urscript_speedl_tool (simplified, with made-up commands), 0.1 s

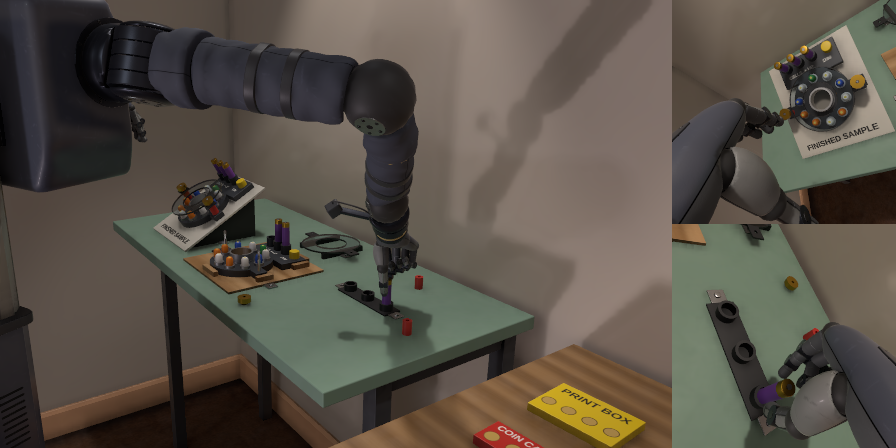R 104 471 1154, -1 100 0, 28 1 96, 16, tips 15 25 124, 15 69 125, 6 44 74, -10 40 66, -21 39 59. L -518 253 1527, 0 100 0, -66 1 -75, 96, tips 15 12 123, 21 -106 124, 4 -106 125, -13 -107 122, -28 -104 102. Base. Camera 526, 0 29 96, 100 -1 0

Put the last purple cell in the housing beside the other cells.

right: speedl(in_tool([0.000, 0.000, 0.000, 0.00, 0.00, 0.00]), a=5)
right: rq_move(212)
right: set_thumb([0.000, 0.000, 0.000])
right: set_index([0.000, 0.000, 0.000])
right: set_middle([0.000, 0.000, 0.000])
right: set_ring([0.000, 0.000, 0.000])
right: set_little([0.000, 0.000, 0.000])
left: speedl(in_tool([0.000, 0.000, 0.000, 0.00, 0.00, 0.00]), a=5)
left: rq_move(0)
left: set_thumb([0.000, 0.000, 0.000])
left: set_index([0.000, 0.000, 0.000])
left: set_middle([0.000, 0.000, 0.000])
left: set_ring([0.000, 0.000, 0.000])
left: set_little([0.000, 0.000, 0.000])
set_base([0.000, 0.000, 0.00])
